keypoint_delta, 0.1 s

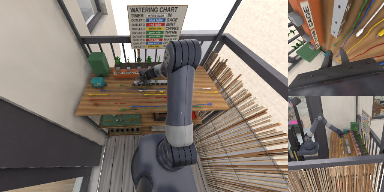R -52 582 582, -64 71 31, 42 65 -63, 26. Base. Camera 697, 0 81 58, 100 0 0

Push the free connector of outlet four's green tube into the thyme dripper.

R465516519504506498484492478 B500500500
